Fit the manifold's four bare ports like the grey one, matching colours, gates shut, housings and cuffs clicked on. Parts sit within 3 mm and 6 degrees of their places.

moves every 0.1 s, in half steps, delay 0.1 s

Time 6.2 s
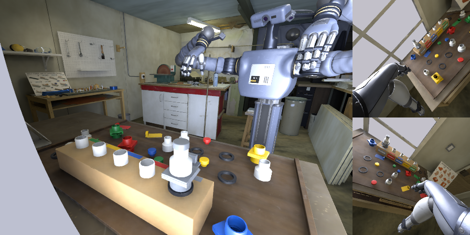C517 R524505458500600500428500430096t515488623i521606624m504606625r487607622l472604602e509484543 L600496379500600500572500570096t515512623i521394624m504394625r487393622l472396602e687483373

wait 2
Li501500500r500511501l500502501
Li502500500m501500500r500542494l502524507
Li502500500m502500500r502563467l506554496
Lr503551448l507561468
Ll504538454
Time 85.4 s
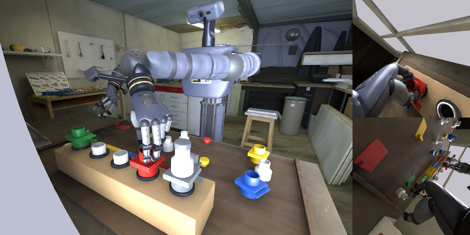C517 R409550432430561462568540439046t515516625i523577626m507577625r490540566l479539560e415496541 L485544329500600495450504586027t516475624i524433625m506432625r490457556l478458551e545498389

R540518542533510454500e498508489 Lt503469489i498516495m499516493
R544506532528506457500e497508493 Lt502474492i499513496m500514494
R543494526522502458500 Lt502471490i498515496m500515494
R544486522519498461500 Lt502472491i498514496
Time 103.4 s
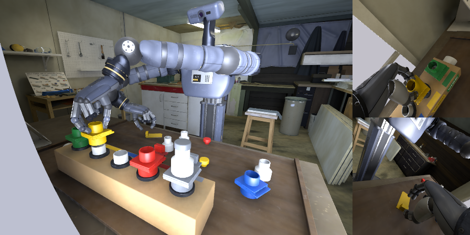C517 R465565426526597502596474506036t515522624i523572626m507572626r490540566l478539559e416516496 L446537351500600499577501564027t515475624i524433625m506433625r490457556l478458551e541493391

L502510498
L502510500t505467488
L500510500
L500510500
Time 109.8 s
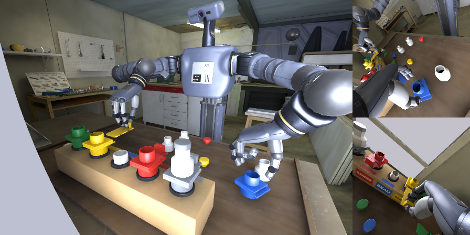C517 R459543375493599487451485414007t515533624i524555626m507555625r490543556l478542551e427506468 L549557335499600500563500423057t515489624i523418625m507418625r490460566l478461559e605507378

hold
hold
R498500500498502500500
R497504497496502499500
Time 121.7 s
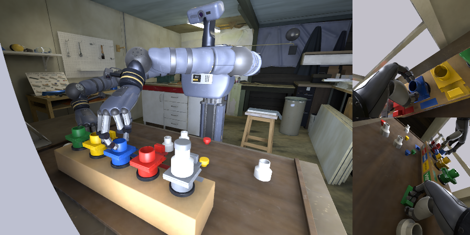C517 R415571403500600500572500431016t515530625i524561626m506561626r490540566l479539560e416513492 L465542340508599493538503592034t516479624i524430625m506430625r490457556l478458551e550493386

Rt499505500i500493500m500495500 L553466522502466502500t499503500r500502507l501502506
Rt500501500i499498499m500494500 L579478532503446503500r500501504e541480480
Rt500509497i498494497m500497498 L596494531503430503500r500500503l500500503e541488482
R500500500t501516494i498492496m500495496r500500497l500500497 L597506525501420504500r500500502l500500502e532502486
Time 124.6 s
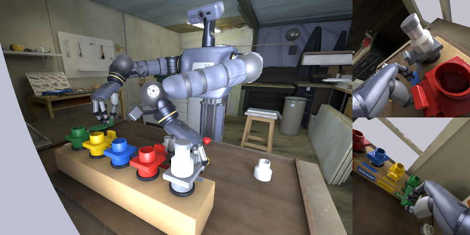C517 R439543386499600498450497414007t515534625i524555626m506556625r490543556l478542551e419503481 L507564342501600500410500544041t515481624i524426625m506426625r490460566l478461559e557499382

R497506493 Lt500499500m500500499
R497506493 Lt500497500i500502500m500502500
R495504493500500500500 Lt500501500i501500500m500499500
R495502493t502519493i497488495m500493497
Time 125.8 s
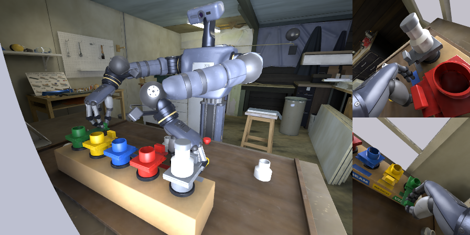C517 R436545380499600499446498416007t515534625i524555626m506556625r490543556l478542551e421504477 L507565342501600500410500544035t515478624i524428625m506428625r490460566l478461559e557499383

R495500493489500506500
R497500493488500508500
R497500493490500508500
R495500493490500506500 L502500500
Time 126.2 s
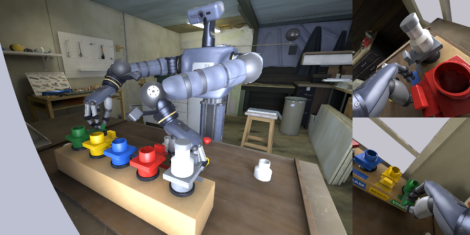C517 R435545378494599491446489416007t515534625i524555626m506557625r490543556l478542551e420506478 L507565342501600500410500544035t515478624i524428625m506428625r490460566l478461559e557499383

R495500493489500506500
R497500493488500508500
R497500493490500508500
R495498493490500508500
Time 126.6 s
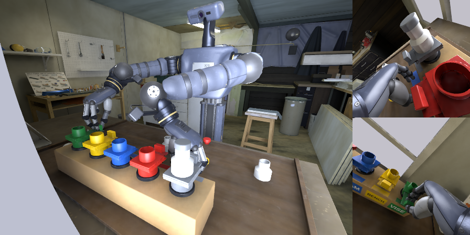C517 R434545376489598483447480418007t515535624i524555626m506557626r490543556l478542551e420507479 L507565342501600500410500544035t515478624i524428625m506428625r490460566l478461559e557499382

R495500493488500508500
R495500493489500506500t503517494m500491495
R495500493491500504500
R494500490495500505500e500496498
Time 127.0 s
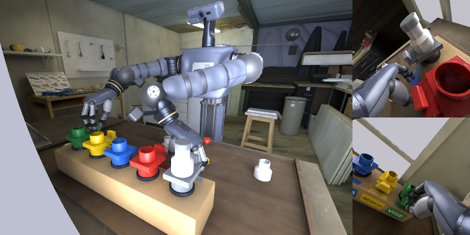C517 R433545375485596477448472419007t515535624i524556626m506558626r490543556l478542551e420509480 L507565342501600500410500544035t515478624i524428625m506428625r490460566l478461559e557499382

R494500490
R496500491
R497500493
hold
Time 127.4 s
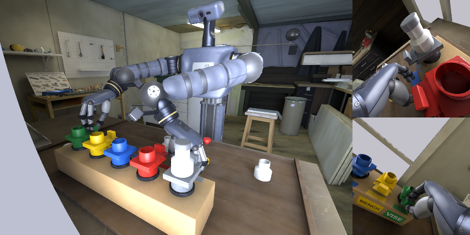C517 R432545373483595474449469420007t515535624i524556626m507557626r490543556l478542551e420508479 L508565342501600500410500544035t515478624i524428625m506428625r490460566l478461559e557499382

R498500500500500500500
hold
hold
hold
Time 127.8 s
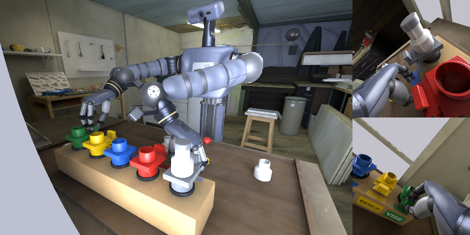C517 R432545373483595474449469420007t515535624i524556626m507557626r490543556l478542551e420508479 L508565342501600500410500544035t515478624i524428625m506428625r490460566l478461559e557499382

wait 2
R498498500498500502500t503514496i498489496m499492496 L500510500t500498500i500502500m500502500
Rt501506499i499495499m499496499 L498522498t500496500i500504500m500504500
Rt500499500i500501500m500501500 L498528498t500496500i500504500m500504500
R498498498t500498500i499502500m500502500 L500526500t500496500i500504500m500504500
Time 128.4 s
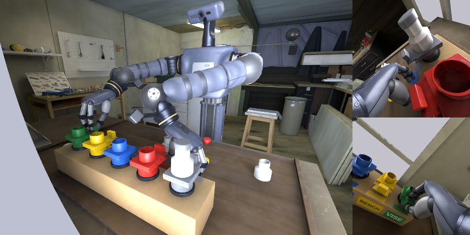C517 R432545373483595474449469420007t515535624i524556627m507557626r490543556l478542551e420509480 L508566342501600500410500544033t515477624i524429625m506429625r490460566l478461559e556500383

R498490500t500498499i499503499m501503499 L500520500t500497500i500504500m500504500
R500480500t500497500i500504500m500504500 L500514500t500497500i500504500m500504500
R499470504500498498500t500490500i500513500m500510500r500499504l500499503 L500508500t500497500i500505500m500504500
R499464512503494497500t500482500i500519499m500517500r500499503 Lt500497500i500505500m500504500
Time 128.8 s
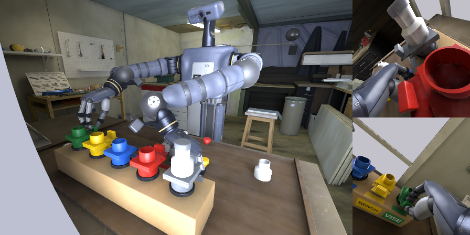C517 R432543372482595474449468420014t515531624i523559626m507561626r490543556l478542551e420508480 L507571342501600500410500544022t515472624i524435625m506435625r490460566l478461559e555503383

R499468534510482494500t500484500i500518499m500517500r500498507l501498506 Lt500496500i500505500m500504500
R498476557518468492500t500491500r500499504 Li500505500m500504500
R494484574523458491500r500500504l500500503 Lt500496500i500505500m500504500
R494490583525454489500r500500502l500500502 L500496502t500496500i500505500m500504500
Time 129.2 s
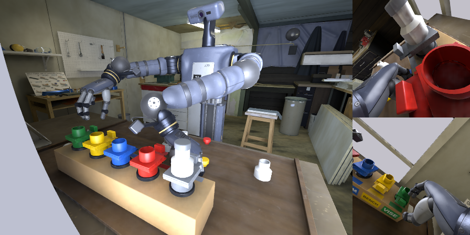C517 R432537380489597479459476412050t515514624i524579626m507579626r490541562l479540556e416503487 L508572342501600500410500544013t515468624i524441625m506440625r490460566l478461559e555503383

R497500577524456491500r500500502l500500502 L500486502t500501500i500502500m500505500
R500508566522462495500r500500502l501499502 L502474502500502500500t500499500m500501500
R500512545515472497500r500500502e493488531 L503456515500514500500t501492498i499504499m500502499r500500499
R500512529511482498500r500499501 L501438531500530500500t501484495i498506497m500504497r500500497l500500497e537450479
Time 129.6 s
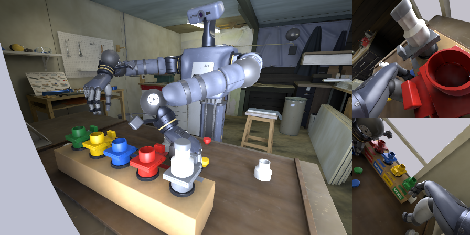C517 R431536395499600492484492402052t515513624i524580626m507580626r490541564l478540559e412500500 L507570343501600500410500544010t515469625i524444626m506443626r490460566l478461559e556501383

R499510516506490499500r500499501e498500508 L494422546500548500500t502481494i498509497m499507496l501500497
R500508508502496498500 L486416556500564500500t502483494i498509496r500500497e549436484
L479422559500574498500i498510497m499508497r500500497l501499498e539440490
L468420552498578498500i498510496l501500498e536438496
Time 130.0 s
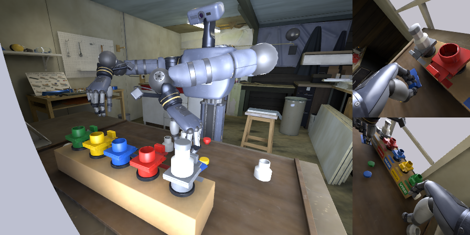C517 R431539401500600499497499400052t515513624i524580626m507580626r490540566l479539559e412499503 L506554352501600500430501572007t515466624i524444626m506443625r490460563l479460557e566490379

L459432546498582498500r500500497l500500498e527450500
L449436536500584500500m500508496r500500497l500500498e524456501
L439448528500586500500e520470500
L432462520500584502500r500499497l500499498e516484500
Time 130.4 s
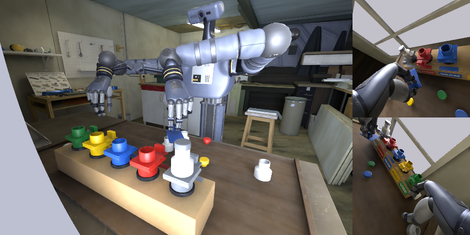C517 R431539401501600499497499400052t515513624i524580626m507580626r490540566l479539559e412498503 L497538362501600498484502599007t515466624i524445625m506443625r490460560l479460554e572478379

L430492509500578502500e502504498
L432518502500568502500e497520497
L452538496500544502500r499499499l500499499
L475544494500522502500
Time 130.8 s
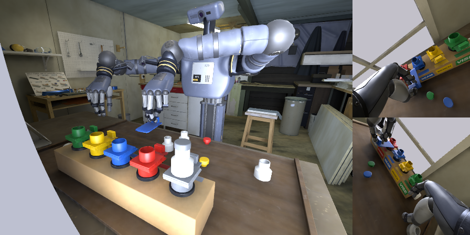C517 R431539401501600499497499400052t515513624i524580626m507580626r490540566l479539559e412498503 L482535364500600497541503591007t515466624i524445625m506444625r490459557l479459552e573478378

L490536498
R502500500 L498522500500502500500r500498499
hold
hold
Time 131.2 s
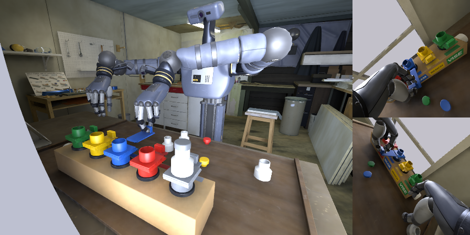C517 R431539401501600499497499400052t515513624i524580626m507580626r490540566l479539559e412498503 L479542364499600497551503586007t515466624i524445625m506444625r490458556l478458551e572483378

hold
L500502498502496502500
L499506496502492502500
L497508493502490502500
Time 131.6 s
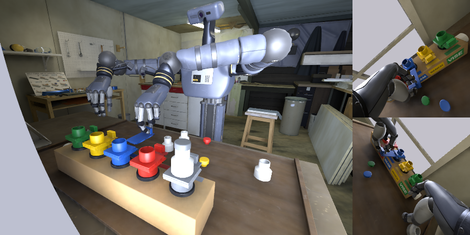C517 R431539401501600499497499400052t515513624i524580626m507580626r490540566l479539559e412498503 L479543363498600498549503587007t515466624i524445625m506444625r490457556l478458551e572483378

L495508493502490502500
L495508495
L497506495
L497504493
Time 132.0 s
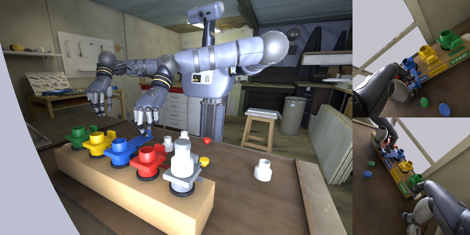C517 R431539401501600499497499400052t515513624i524580626m507580626r490540566l479539559e412498503 L478545362497600498544503590007t515466624i524445625m506444625r490457556l478458551e571485378

L495502493
L493500492
L494500490
L494500489
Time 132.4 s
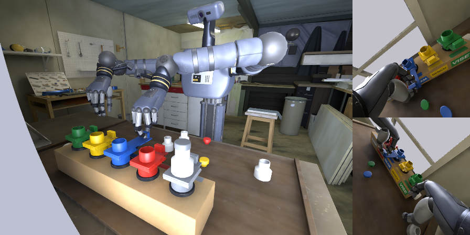C517 R431539401501600499497499400052t515513624i524580626m507580626r490540566l479539559e412498503 L477545360497600498544503590007t515466624i524445625m506444625r490457556l478458551e570485378

L496500491
L496500491
L496500491498500502500
L495500493493500505500
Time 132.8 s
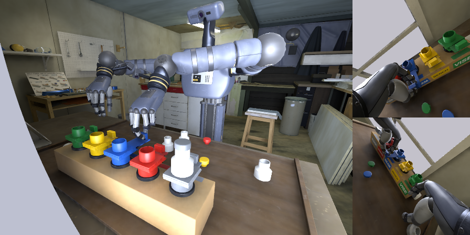C517 R431539401501600499497499400052t515513624i524580626m507580626r490540566l479539559e412498503 L476545358497600498544503590007t515466624i524445625m506444625r490457556l478458551e569486378

L495500493490500506500
L495500493489500506500e502494500
L495500493489500506500
L495498493489500506500
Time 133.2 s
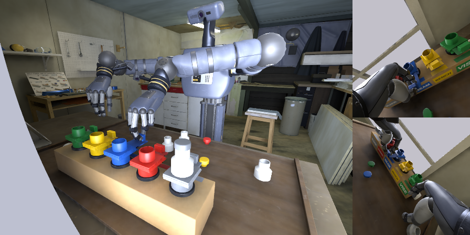C517 R431539401501600499497499400052t515513624i524580626m507580626r490540566l479539559e412498503 L474545356493599491544511589007t515466624i524445625m506444625r490457556l478458551e569486378

L495498493490498506500
L497500493490498506500
L497500493489500504500
L495500493489500504500
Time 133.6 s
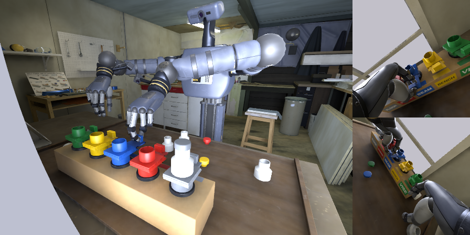C517 R431539401501600499497499400052t515513624i524580626m507580626r490540566l479539559e412498503 L473545354489598483543520588007t515466624i524445625m507443625r490457556l478458551e569486378

L495500493489500506500
L495500493489500506500
L496500491490500506500
L496500491493500505500
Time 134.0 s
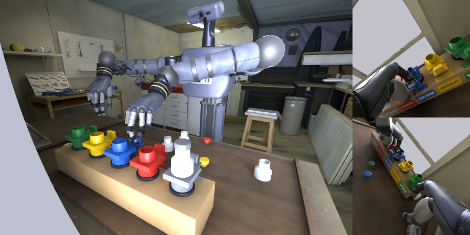C517 R431539401501600499497499400052t515513624i524580626m507580626r490540566l479539559e412498503 L472545352487596476542527586007t515465624i524444626m507443625r490457556l478458551e569487378

L496500491493500503500
L494500490
L495500493
L497500495t502485495m499510495
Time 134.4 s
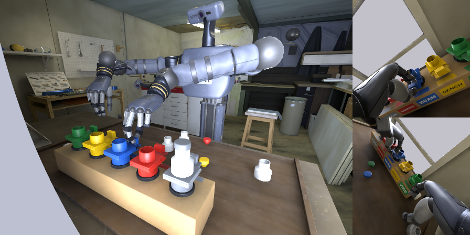C517 R431539401501600499497499400052t515513624i524580626m507580626r490540566l479539559e412498503 L471545350485595472542532585007t515465624i525444626m507442626r490457556l478458551e568488378

R500500500
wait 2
Lt502491497i498506498m500505497
L499498496t500499500i500501500m500501500
Lt500501500i500499500m500499500
L498498498t500502500i500497500m500497500
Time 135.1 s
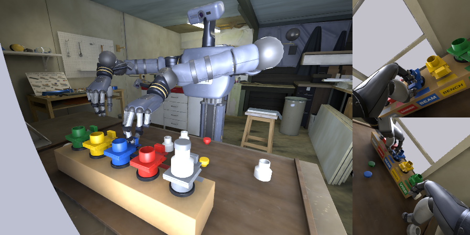C517 R431539401501600499497499400052t515513624i524580626m507580626r490540566l479539559e412498503 L471545350485595472542532585009t515467624i524444626m507443626r490457556l478458551e568488378

R513504499500502500500 L498490498t500502500i500495500m500496500
R529508496500504500500 L500478498t501506500i500490500m500491500r500501502l500501501
R555514492502508500500 L508468500502504500500t501516500i500483500m500484500r500503503l501502503e513472499
R580518489502512500500 L520464502504512499500t501521500i500481500m500482500r500502507l501503504e532470495
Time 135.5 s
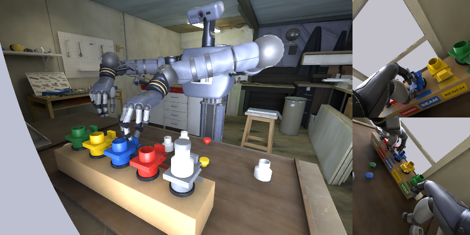C517 R435540400501600499494499400052t515513624i524580626m507580626r490540566l479539559e412499502 L471542350484595472542532585022t515473624i524436626m507436626r490457557l478459552e568487378

R600522485500514500500 L545470502508530493500t500513500r500500505l501501505e572476487
R608526485500516500500 L567480500510548490500t500504500r500500503e603480486
R612528484500518500500 L584486500513560488500r500500502l500500503e621478492
R610528485500516500500 L589492503514564485500r500500502e616480501
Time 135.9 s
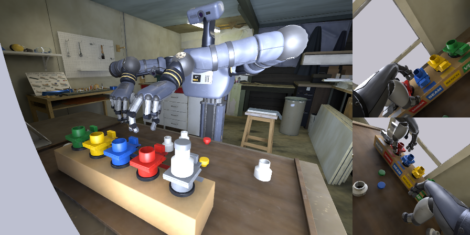C517 R457545397501600499483500401052t515513624i524580626m507580626r490540566l479539559e414501491 L482536350484597482564524573053t515488624i524420626m507420626r490459563l479461557e582481376

R600526485500514500500 L585496506512562484500i499500500r500500502l500500502e594476508
R591526487500514500500e541530425 L576498506509558486500r500500502e574484510
R584528490500514500500e546532428 L572498506507556487500
R582530489500514500500e547526433 L573504504505556485500r500501501
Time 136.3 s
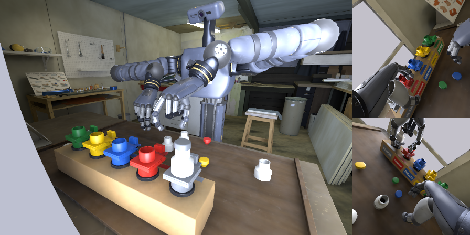C517 R478551395500600499472499404052t515513624i524580626m507580626r490540566l479539559e422506474 L500536352490599495592511539052t515487624i523420626m507420626r490459565l479461559e603477378

R570528489500512500500 L567510504503552484500
R551522493 L550512505503540488500
R529518498500504500500 L530512504502524492500
R510512500 L514508503501512496500
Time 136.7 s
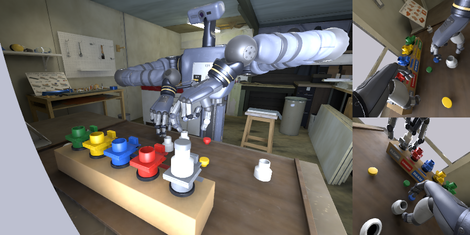C517 R492557393500600499466499406052t515513624i524580626m507580626r490540566l479539559e432511463 L513537353498600499600502507052t515487624i523420626m507420626r490460566l479461559e612482379

R502506500 L504506501
hold
hold
hold
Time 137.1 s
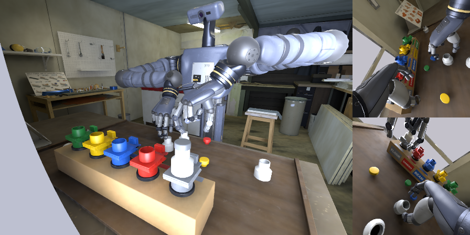C517 R492558393500600499465499406052t515513624i524580626m507580626r490540566l479539559e433512461 L514539353499600500600501503052t515487624i523420626m507420626r490460566l479461559e612484379

R500510500t500504500i500497500m499496499
R502520500t500505500i500495500m499494499
R502526500t500505500i500495500
R502526500t500505500i500495500m500495500
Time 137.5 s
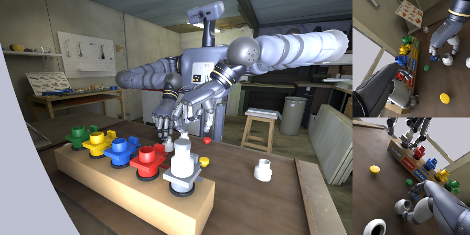C517 R493561393500600499465499406044t515517625i524577626m506576625r490540566l479539559e433513462 L514539353499600500600501503052t515487624i523420626m507420626r490460566l479461559e612484379

R500522500t500504500i500495500m500496500
R500516500t500504500i500494500m500496500
Rt500504500i500494500m500495500
Rt500504500i500494500
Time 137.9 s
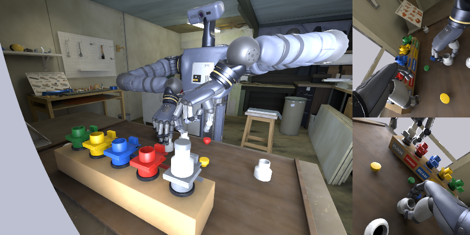C517 R493565393500600499465500406034t515522625i524570626m506571625r490540566l479539559e434516462 L514539353499600500600501503052t515487624i523420626m507420626r490460566l479461559e612484379

Rt500505500i500494500m500496500
Rt500505500i500494500m500496500
Rt500505500i500494500m500496500
R500498502t500500499i500499499m500495500
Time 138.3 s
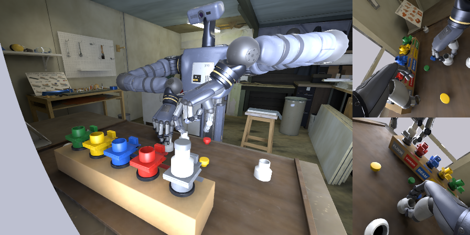C517 R493565393500600499465499406025t515526625i524564626m506566625r490540566l479539559e434516462 L514539353499600500600501503052t515487624i523420626m507420626r490460566l479461559e612484379

R498488500t500508498i499496498m500498499
R495474497t502522493i498490496m500493496r500500498l500501498
R485456486t503534488i498484495m500488494r500500497l501500497e492470498
R471440475t504535486i497482494m499485493e488458499
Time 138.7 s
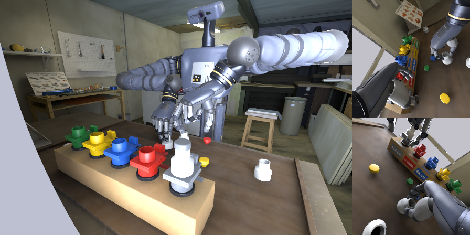C517 R492561392500600499465500406021t515528624i524563625m506565625r490540565l479539558e433515462 L514539353499600500600501503052t515487624i523420626m507420626r490460566l479461559e612484379

R454428459m499484493r500500497l501500497e485454503
R440422448t504530488i497483494m500486494r500500497e487454503
R431422440t504523492i498486495m501489496l500500498e492454500
R428426437r500500497l500500498
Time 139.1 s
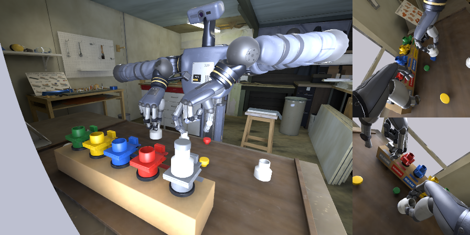C517 R481546382500600499465500406020t514529624i524563626m506565625r490540561l479539555e431505462 L514539353499600500600501503052t515487624i523420626m507420626r490460566l479461559e612483379

R424430434t504525491i497486495m499488495l500500498
R423434432r500501497l500501498
R421440432t504529489i497484494m499486494l500501498
R421448430t505532487i497482493m500485493
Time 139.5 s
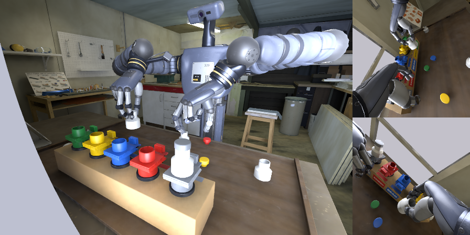C517 R464531368500600500465500406020t515529624i523563626m506565625r490540558l479540553e431497460 L514539353499600500600501503052t515487624i523420626m507420626r490460566l479461559e612483379

R421462430t505533486i497481493m500484493r499501499l500501499
R426480435e531480470 Le498500500
R447504454i498481493r500501499l500501499
R469522475
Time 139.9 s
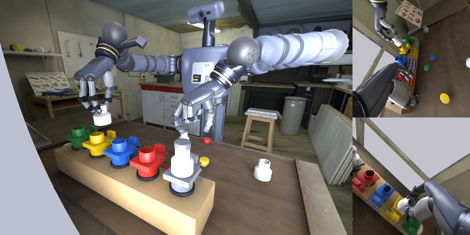C517 R448524353501600500465500406020t515529624i523563626m506565625r490541557l478541551e437492454 L514539353499600500600501503052t515487624i523420626m507420626r490460566l479461559e612483379

R486526489
R495518497t503526491i497485495m500488495r499501499
R500508500t503523492i497486495m500489495
Rr499501499
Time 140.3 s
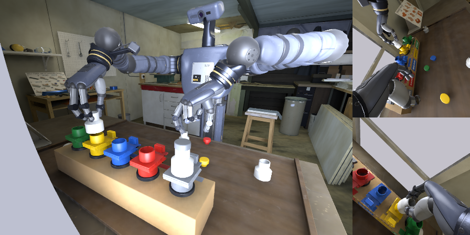C517 R445528351500600500465500406020t515529624i525562626m506565625r490542556l478542551e439493452 L514539353499600500600501503052t515487624i523420626m507420626r490460566l479461559e612483379

hold
hold
R500502500498500502500
R502506502
R503510503496500501500
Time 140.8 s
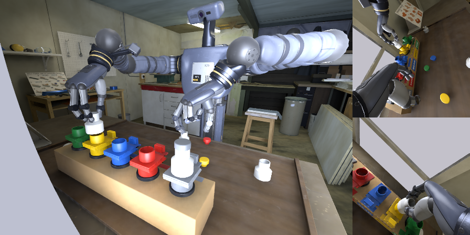C517 R445529351500600499465499406020t515528624i525562626m507565625r489543556l478542551e439494453 L514539353499600500600501503052t515487624i523420626m507420626r490460566l479461559e612483379

R502510500
R500512500
R500512500t504524492m499489496
R500510500
